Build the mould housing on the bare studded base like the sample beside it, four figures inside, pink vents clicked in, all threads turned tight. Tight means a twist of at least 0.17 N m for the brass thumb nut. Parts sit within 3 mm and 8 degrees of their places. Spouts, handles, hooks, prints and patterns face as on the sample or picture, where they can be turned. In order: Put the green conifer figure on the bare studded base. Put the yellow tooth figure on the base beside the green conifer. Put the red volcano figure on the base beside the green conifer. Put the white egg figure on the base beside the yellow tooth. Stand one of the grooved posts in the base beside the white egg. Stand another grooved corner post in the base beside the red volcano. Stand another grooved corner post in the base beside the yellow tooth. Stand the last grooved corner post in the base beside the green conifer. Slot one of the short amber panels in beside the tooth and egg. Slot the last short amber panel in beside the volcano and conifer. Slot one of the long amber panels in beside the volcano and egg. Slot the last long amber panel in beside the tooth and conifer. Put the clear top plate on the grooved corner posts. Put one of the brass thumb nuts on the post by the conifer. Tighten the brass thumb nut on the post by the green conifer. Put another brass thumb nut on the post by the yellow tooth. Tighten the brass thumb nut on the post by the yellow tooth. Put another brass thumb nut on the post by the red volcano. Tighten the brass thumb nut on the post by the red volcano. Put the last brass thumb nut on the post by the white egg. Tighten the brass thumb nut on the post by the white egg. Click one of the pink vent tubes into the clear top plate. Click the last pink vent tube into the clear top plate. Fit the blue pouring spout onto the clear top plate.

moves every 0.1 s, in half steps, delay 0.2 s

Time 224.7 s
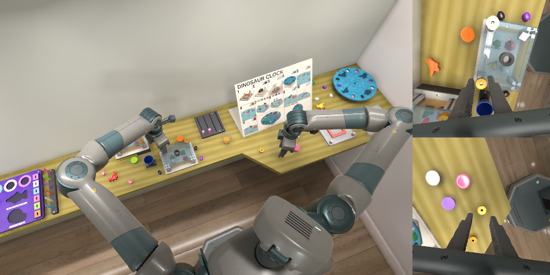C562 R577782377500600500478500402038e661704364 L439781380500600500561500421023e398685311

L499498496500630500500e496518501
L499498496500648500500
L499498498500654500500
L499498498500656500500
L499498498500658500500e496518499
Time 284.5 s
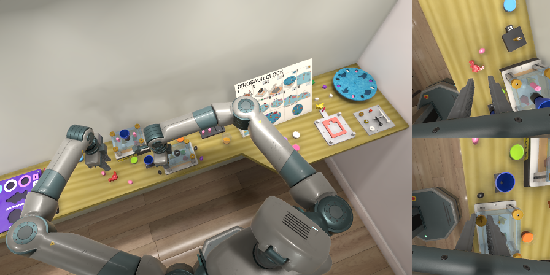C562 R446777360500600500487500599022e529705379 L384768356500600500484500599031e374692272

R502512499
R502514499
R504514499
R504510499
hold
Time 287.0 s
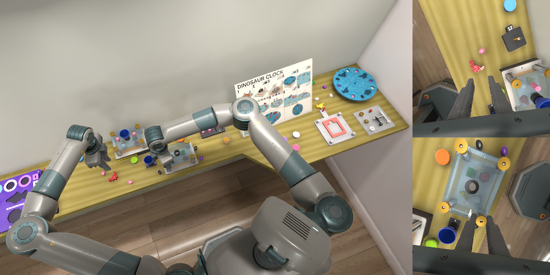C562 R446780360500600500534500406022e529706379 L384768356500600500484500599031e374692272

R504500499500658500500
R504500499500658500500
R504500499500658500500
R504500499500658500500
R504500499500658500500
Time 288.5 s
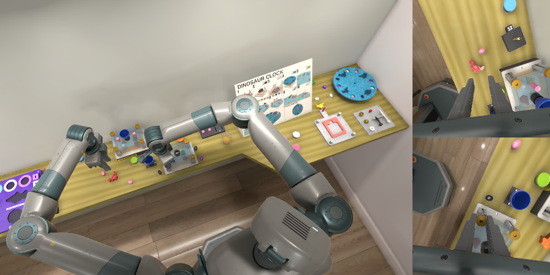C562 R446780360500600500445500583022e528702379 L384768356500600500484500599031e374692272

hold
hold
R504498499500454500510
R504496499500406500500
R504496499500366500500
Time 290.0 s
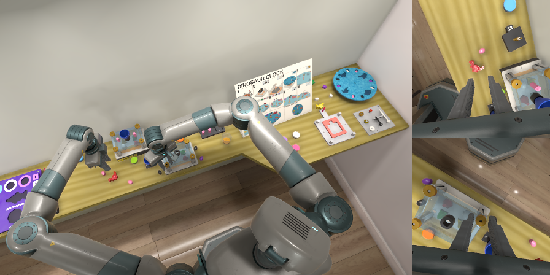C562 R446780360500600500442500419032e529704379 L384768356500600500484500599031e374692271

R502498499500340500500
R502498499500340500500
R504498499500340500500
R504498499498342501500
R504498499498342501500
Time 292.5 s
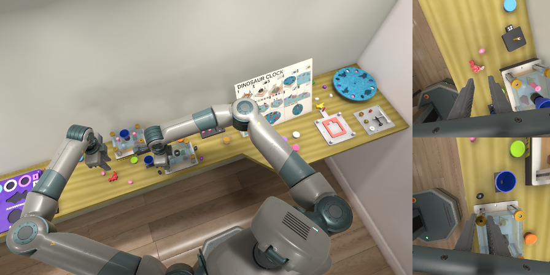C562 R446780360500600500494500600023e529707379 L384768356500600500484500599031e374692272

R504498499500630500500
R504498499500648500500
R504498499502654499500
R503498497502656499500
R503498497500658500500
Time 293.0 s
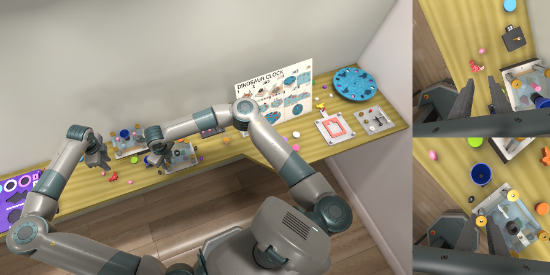C562 R446780360500600500565500576023e529707379 L384768356500600500484500599031e374692271

R503498497502658499500e497492497
R503498497500658500500
R503498497500658500500
R503498497500658500500
R503498497500658500500
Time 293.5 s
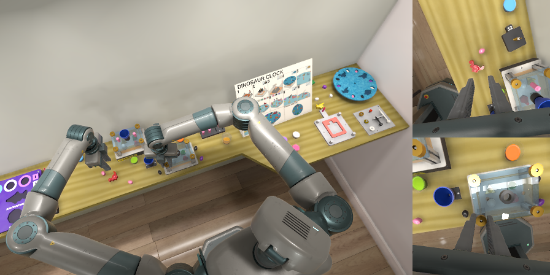C562 R446780360500600500598500483023e529706379 L384768356500600500484500599031e374692272

R503498497500658500500
R503498497500658500500
R501498498500658500500
R501498498500658500500
R501498498500658500500
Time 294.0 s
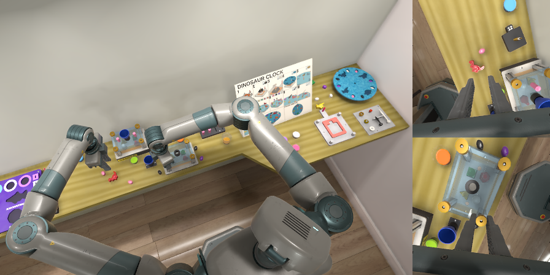C562 R446780360500600500544500410023e529705379 L384768356500600500484500599031e374692271

R501498498500658500500
R502498499500656500500
R502498499500658500500
R502498499500658500500
R502498499500658500500
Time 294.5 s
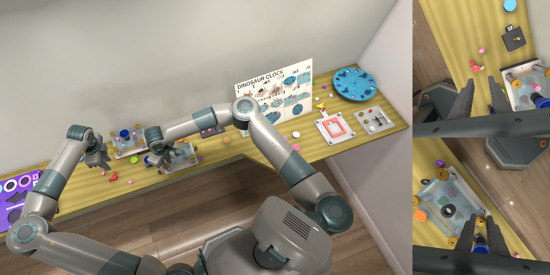C562 R446780360500600500437500422023e529705379 L384768356500600500484500599031e374692271

R502498499500658500500
R502498499500658500500
R502498499500658500500
R504498499500658500500
R504498499500658500500
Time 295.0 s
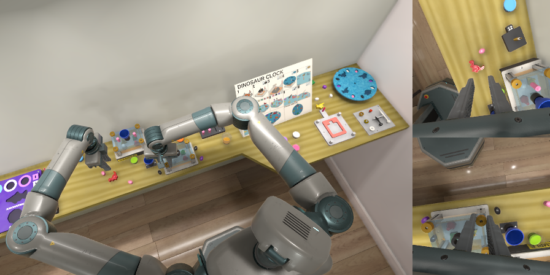C562 R446780360500600500401500515023e529704379 L384768356500600500484500599031e374692272

R504498499500650500500
R504498499500612500500
hold
hold
hold
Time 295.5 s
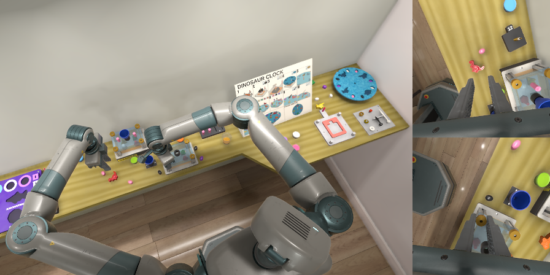C562 R446781360500600500447500585023e529703379 L384768356500600500484500599031e374692272

hold
hold
R504498499500454500510
R504498499500408500509
R504498499500368500500
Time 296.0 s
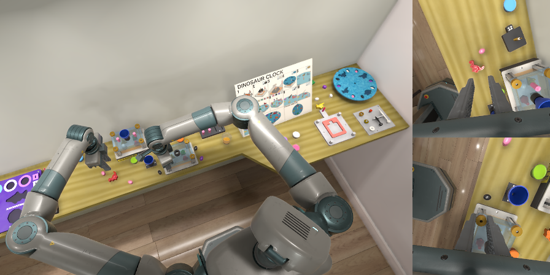C562 R446781360500600500448500585029e529703379 L384768356500600500484500599031e374692272

R501498498500352500500
R501498498500346500500
R501498498500342500500
R502498499500342500500
R504498499501342502500
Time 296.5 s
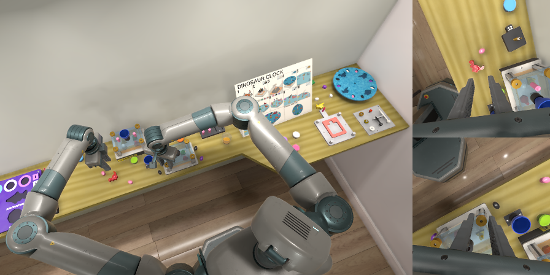C562 R446781360500600500400500510032e528704379 L384768356500600500484500599031e374692272

R504498499501342502500
R504498499500342500500
R502498499500340500500
R502498499500340500500
R502498499500340500500
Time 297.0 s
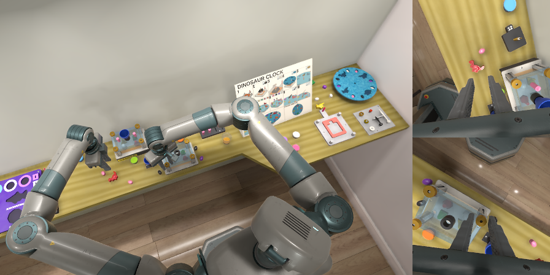C562 R446781360500600500442500419032e529705379 L384768356500600500484500599031e374692272

R504498499500342500500
R504498499500342500500
R502498499500342500500
R502498499500342500500
R502498499500342500500
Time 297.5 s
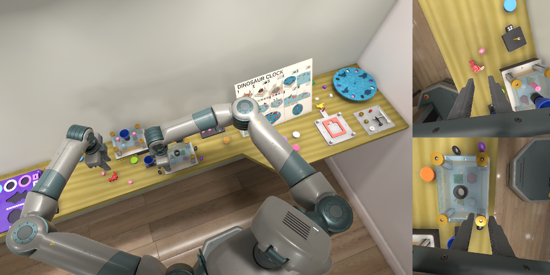C562 R446781360500600500541500409032e529706379 L384768356500600500484500599031e374692272

R502498499500342500500
R504498499500342500500
R504498499499340498500
R503498497499340498500
R501498498499340498500
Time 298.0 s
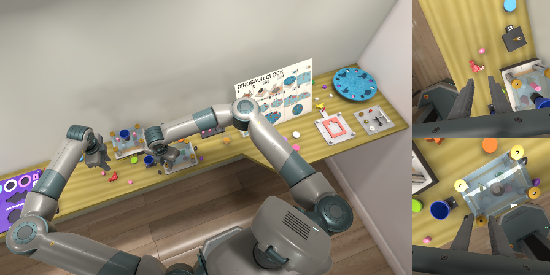C562 R446781360500600500599500490032e529706379 L384768356500600500484500599031e374692272

R501498498500342500500
R504498499500342500500
R504498499500342500500
R504498499500342500500
R504498499500348500500
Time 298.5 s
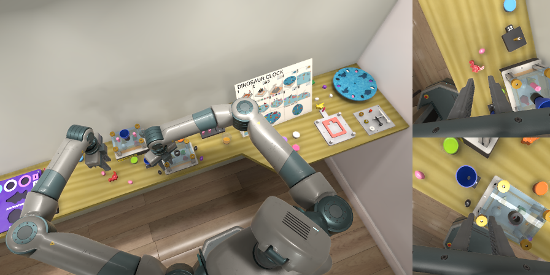C562 R446781360500600500559500581032e529707379 L384768356500600500484500599031e374692272

R502498499500388500500
R502498499500432500500
hold
hold
R504498499
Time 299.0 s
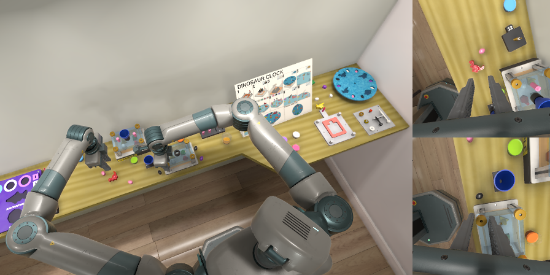C562 R446781360500600500494500600032e529707379 L384768356500600500484500599031e374692272

hold
R504498499500502500468
R504498499500504500500
R503498497500514500500
R503498497500552500500
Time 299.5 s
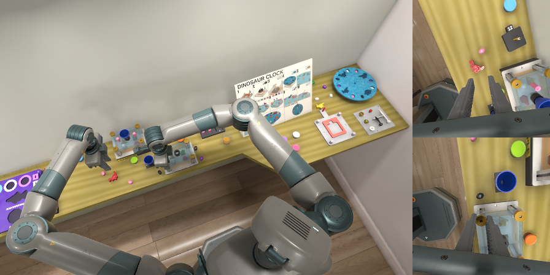C562 R446781360500600500492500600021e529707379 L384768356500600500484500599031e374692272

R503498497500596500500
R504498499500630500500
R504498499500648500500
R504498499500654500500
R504498499500656500500
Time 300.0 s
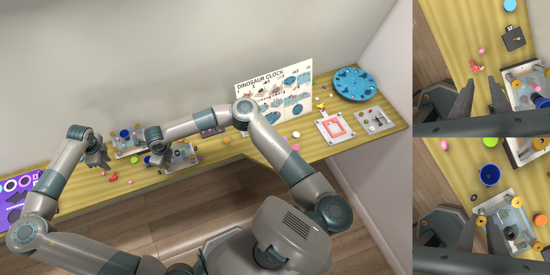C562 R446781360500600500539500592021e529707379 L384768356500600500484500599031e374692272

R504498499500658500500
R503498497500658500500
R503498497500658500500
R503498497502658499500e495494497
R503498497502658499500
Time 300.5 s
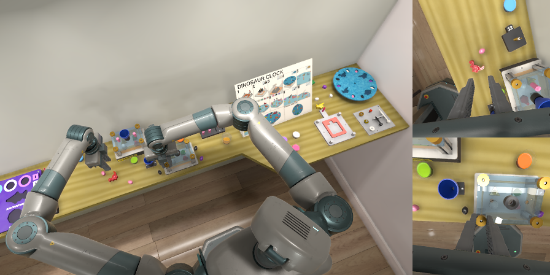C562 R446781360500600500599500514021e529707379 L384768356500600500484500599031e374692271

R503498497500658500500
R503498497500658500500
R504498499500658500500
R504498499500658500500
R504498499500658500500
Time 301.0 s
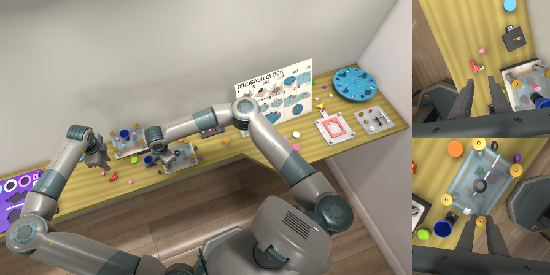C562 R446781360500600500562500421021e529706379 L384768356500600500484500599031e374691272

R503498497500658500500
R503498497500658500500
R503498497500658500500
R503498497500658500500
R503498497500658500500
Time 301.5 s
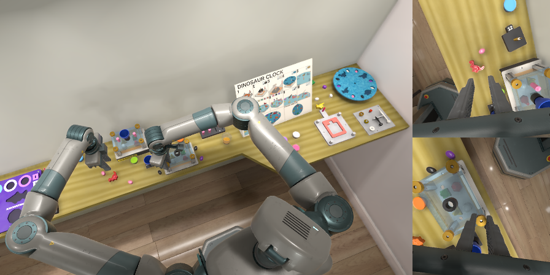C562 R446781360500600500454500411021e529706379 L384768356500600500484500599031e374691272

R503498497500658500500e494492495 Le502502508
R504498499500658500500
R504498499500658500500
R504498499500658500500
R504498499500658500500
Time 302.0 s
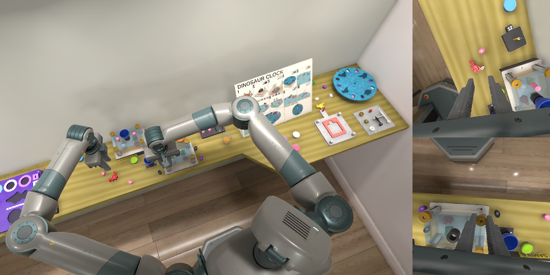C562 R446781360500600500400500495021e529704379 L384768356500600500484500599031e374691272

R504498499500658500500
R503498497500650500500
R503498497500612500500
hold
R504498499500530500500
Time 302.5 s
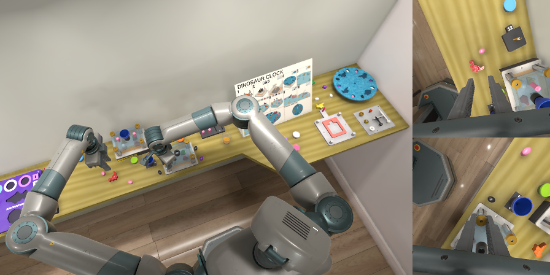C562 R446781360500600500435500576021e529703379 L384768356500600500484500599031e374691272

hold
hold
hold
hold
R504498499500454500510
R504498499500406500500
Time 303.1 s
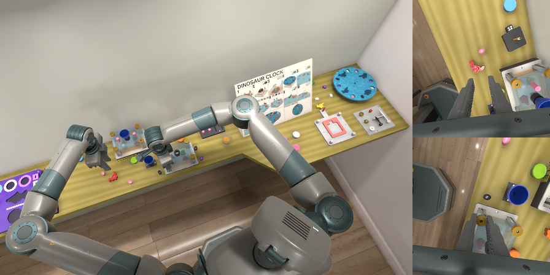C562 R446781360500600500452500588021e529703379 L384768356500600500484500599031e374691272

R502498499500368500500
R502498499500350500500
R501498498500344500500
R501498498500342500500
R501498498500342500500
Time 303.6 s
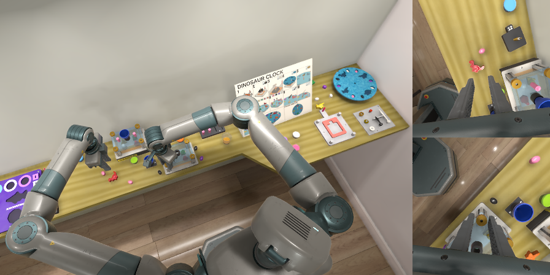C562 R446781360500600500408500540031e529704379 L384768356500600500484500599031e374691272

R502498499500342500500
R504498499500342500500
R504498499500342500500
R504498499500342500500
R504496499498342501500
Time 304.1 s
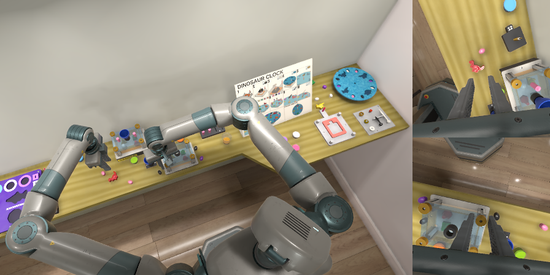C562 R446781360500600500413500450031e528705379 L384768356500600500484500599031e374691272

R502496499498340501500
R502498499500340500500
R502498499500342500500
R502498499500342500500
R501498498500342500500
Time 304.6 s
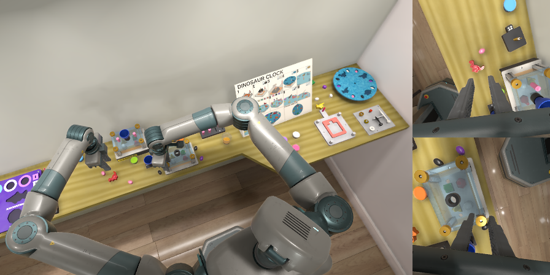C562 R446781360500600500500500400031e529706379 L384768356500600500484500599031e374691272

R502498499500342500500
R504498499500340500500
R504498499500340500500
R504498499500342500500
R504498499500342500500
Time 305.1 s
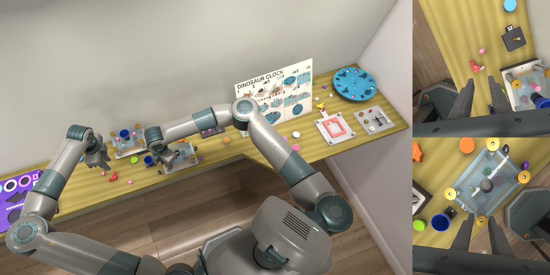C562 R446781360500600500586500450031e529706379 L384768356500600500484500599031e374691272

R502498499500342500500
R502498499500342500500
R501498498500342500500
R503498497500342500500
R504498499500340500500
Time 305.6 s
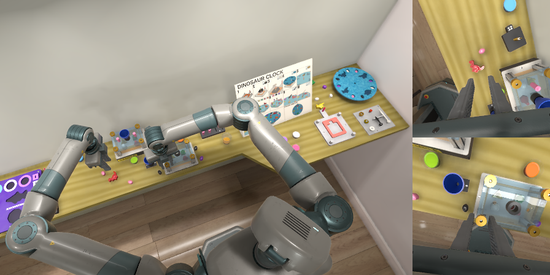C562 R446781360500600500581500558031e529707379 L384768356500600500484500599031e374691272

R504498499500348500500
R504498499500388500500
R502498499500434500500
hold
hold
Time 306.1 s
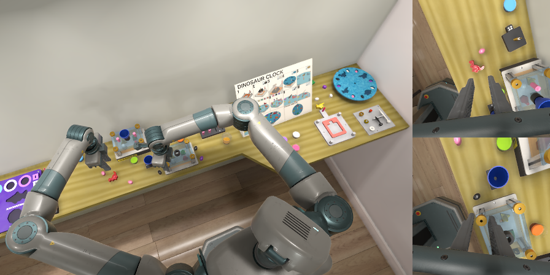C562 R446781360500600500505500600031e529707379 L384768356500600500484500599031e374691272

R504498499502496499500
hold
hold
R504498499500504500469
R502498499500514500500
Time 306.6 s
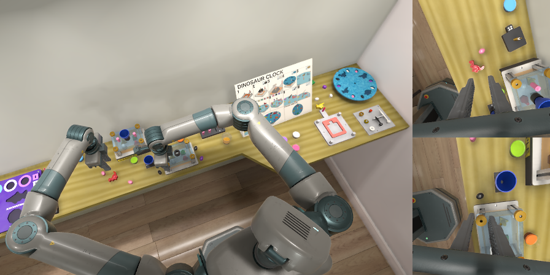C562 R446781360500600500492500600031e529707379 L384768356500600500484500599031e374691272

R501498498500552500500
R501498498500596500500
R501498498500630500500
R501498498500648500500
R502498499501654502500
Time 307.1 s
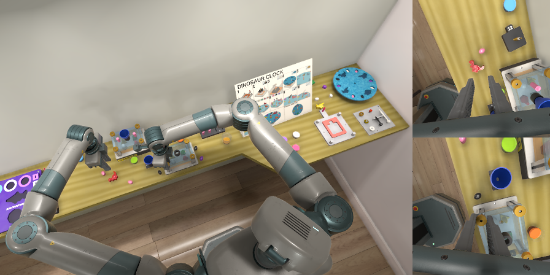C562 R446781360500600500513500599023e529707379 L384768356500600500484500599031e374691272

R502498499501656502500
R502498499501658502500
R502498499501658502500
R502498499501658502500
R504498499501658502500
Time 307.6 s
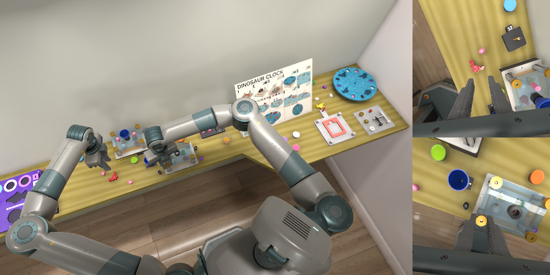C562 R446781360500600500594500533023e529707379 L384768356500600500484500599031e374691272

R504498499501658502500
R504498499502658501500e496494499
R504498499502656499500
R504498499502656499500
R504498499502658499500
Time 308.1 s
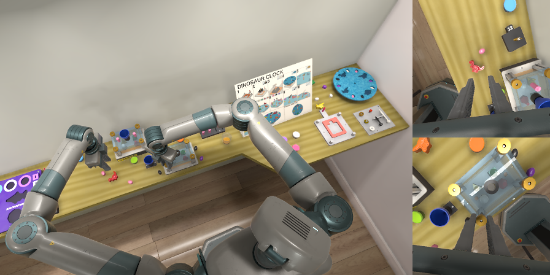C562 R446781360500600500576500436023e529706379 L384768356500600500484500599031e374691272

R504498499502658499500
R504498499502658499500
R504498499502658499500
R504498499502658499500
R504498499502658499500
